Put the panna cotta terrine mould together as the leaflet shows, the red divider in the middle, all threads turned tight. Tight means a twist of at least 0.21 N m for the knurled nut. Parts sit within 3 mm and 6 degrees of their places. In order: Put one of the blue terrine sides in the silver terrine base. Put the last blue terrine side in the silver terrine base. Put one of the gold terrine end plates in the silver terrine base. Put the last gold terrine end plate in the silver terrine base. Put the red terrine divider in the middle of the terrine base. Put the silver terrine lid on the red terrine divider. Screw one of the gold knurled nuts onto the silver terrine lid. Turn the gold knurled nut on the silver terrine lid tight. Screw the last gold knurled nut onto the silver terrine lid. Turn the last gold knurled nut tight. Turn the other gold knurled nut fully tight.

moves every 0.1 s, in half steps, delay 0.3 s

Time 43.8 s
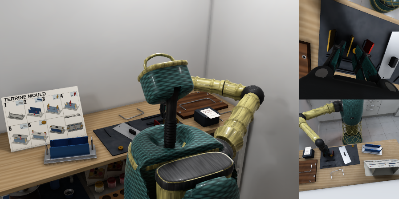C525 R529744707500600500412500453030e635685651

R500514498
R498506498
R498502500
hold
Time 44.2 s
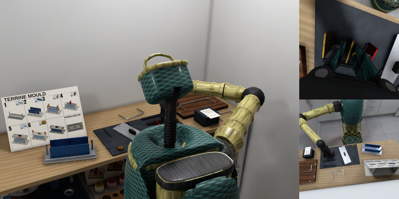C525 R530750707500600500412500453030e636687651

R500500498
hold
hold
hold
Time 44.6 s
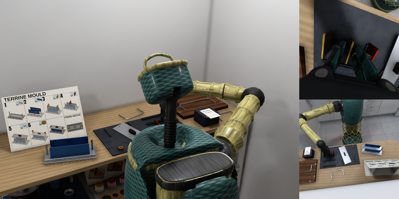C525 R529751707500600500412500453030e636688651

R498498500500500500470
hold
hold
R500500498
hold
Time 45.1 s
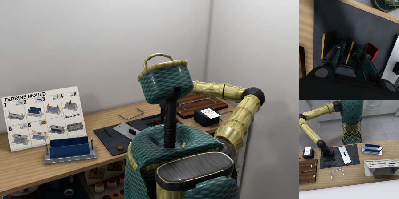C525 R529751707500600500412500453024e636688651

hold
R500492498
R500476498
R495454497e498494500
R490436494
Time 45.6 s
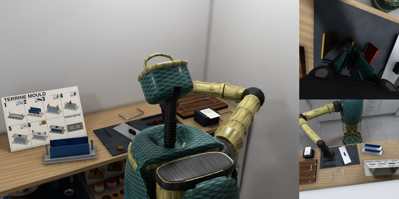C525 R529751707500600500412500453003e636688651

R481428488
R465422479500502498500
R446428469500504498500
R431442458500506500500
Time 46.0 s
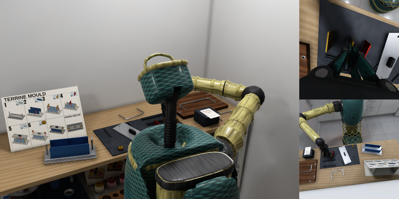C525 R528740706499600500412499453003e635686651

R422460452500506500500
R417472451500506500500
R413484450500506500500e440484524
R413494448500506500500e438490524
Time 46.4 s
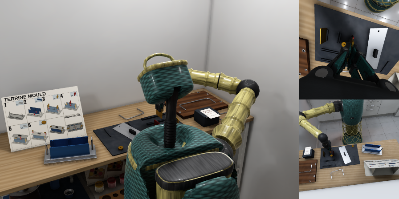C525 R516726698500600500410500456003e628678653

R415498447498506500500
R415498447498506502500
R413498448500506502500
R413500448500506500500
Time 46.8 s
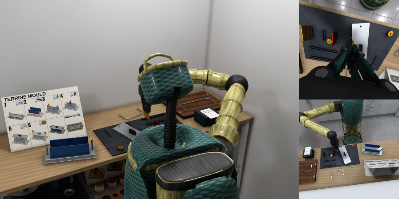C525 R497723687501600500408501460003e615673659

R413500448500506500500e424490517
R415500447500506502500
R415500447500506502500
R415498447498506502500
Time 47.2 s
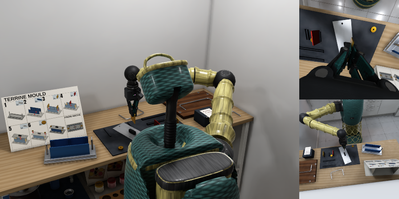C525 R477723675501600500406501465003e598669663

R413498448498506500500
R413500450500506500500
R415502449500506502500
R415502447500506502500e415496496
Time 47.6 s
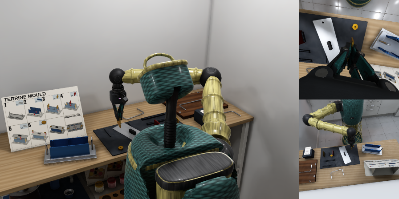C525 R458723664500600500405500469003e581666665

R415502447500506500500e410498493
R415506447500508500500e411494489
R422506452500506502500e422498489
R436508461500504502500
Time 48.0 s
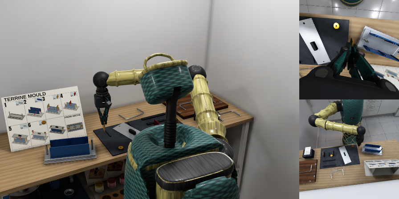C525 R439723652500600500404500474003e561663664

R452512470500504502500
R467514481
R481514488
R492512493
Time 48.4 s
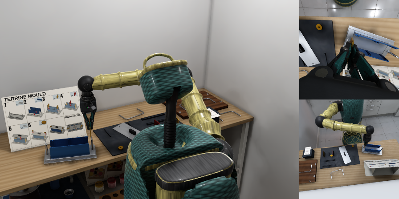C525 R423725643501600500402501478003e543663662

R500508498
R500504500
R500502500
hold
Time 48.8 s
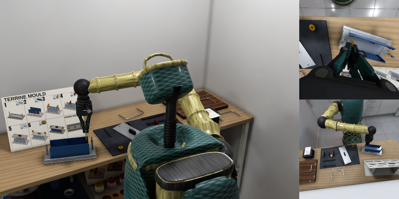C525 R419728640500600500402500479003e537664661

hold
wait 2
R500500500
hold
R502500500
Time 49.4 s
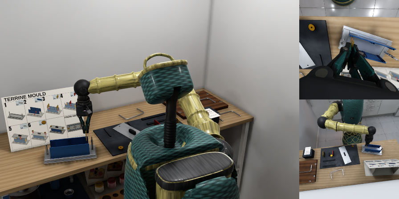C525 R419728641500600500402500479003e537664661

hold
R500500500
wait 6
R500502498
R500506498
R500506498
R500506500
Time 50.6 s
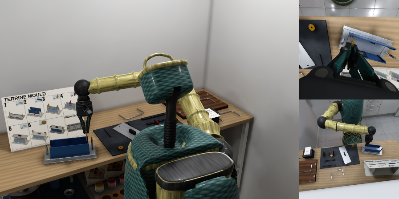C525 R419729641500600500402500479003e538664661

R500508500
R500510500
R500510498
R500510498
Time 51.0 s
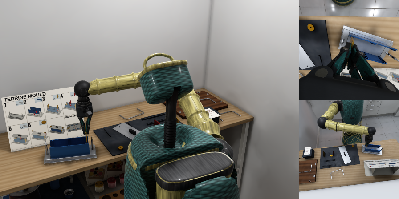C525 R419730641500600500402500479003e537665661

R500508500
R500508500
R502510500
R502510498
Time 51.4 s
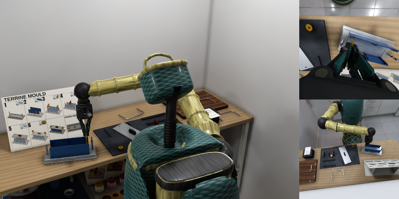C525 R419733640500600500402500479003e537666662

R500510500
R498510500
R500510500
R500508500
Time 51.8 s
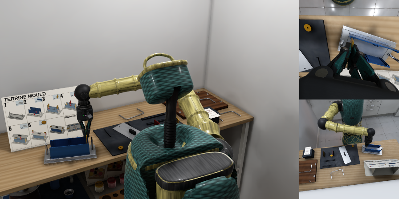C525 R420735640500600500402500479003e537667662

R500508500
R500510498
R500512498
R500510500
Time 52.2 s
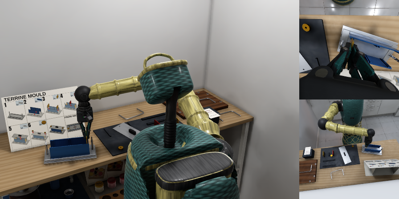C525 R420737640500600500402500479003e537668662

R500510500
R500510500
R500510500
R500510500
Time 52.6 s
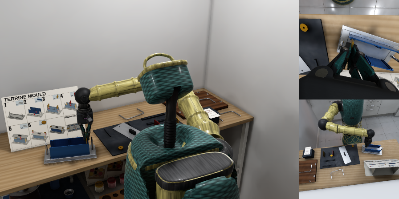C525 R419740640500600500402500479003e537669662

R500510498
R500508498
R500508500
R500510500
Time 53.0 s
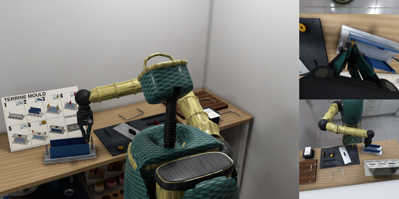C525 R420742641500600500402500479003e537670663

R500510500
R500510498
R500510498
R500510500
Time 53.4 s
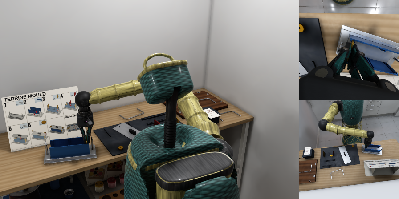C525 R420744641500600500402500479003e536671663

R500510500
R500510500
R500510498
R500510498
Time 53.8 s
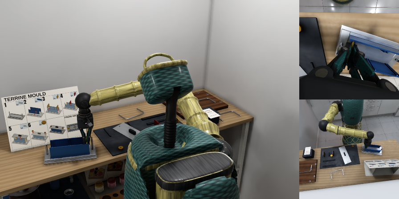C525 R419747640500600500402500479003e536672663

R500500500
hold
hold
hold
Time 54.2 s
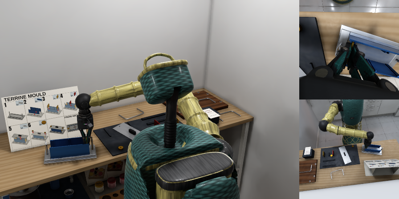C525 R419747640500600500402500479003e536673663

hold
hold
R500500498500500500510
R500500498500500500508
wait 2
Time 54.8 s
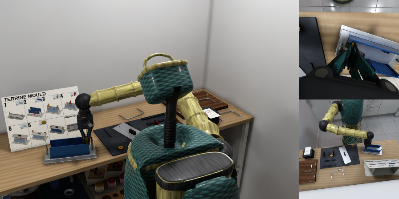C525 R419747641500600500402500479003e536673663

hold
R500488500
R500472500
R502450502500502500500
R507434503500504500500
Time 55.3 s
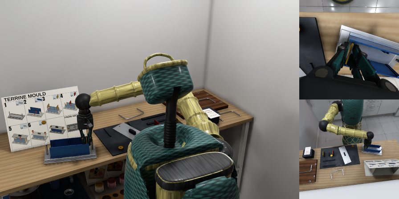C525 R419747640500600500402500479014e536673663

R525430513500516500500
R553442527500534500500
R576462538500548500500
R588484544500556500500
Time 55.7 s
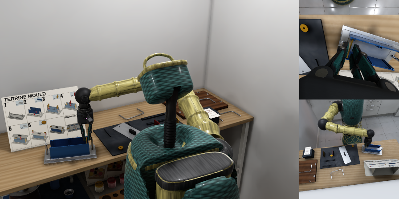C525 R420737641500600500402500480014e538668662

R590496546498560498500
R590500546498560498500
R592500547500560498500e592494500
R594500545500560500500e594498498
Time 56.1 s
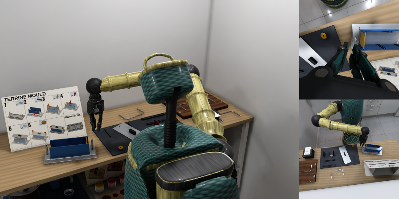C525 R435729648499600501401499514014e554661663

R592500545500560500500e592496492
R590498548500560498500e588496489
R590500546500560498500
R590498546500560498500
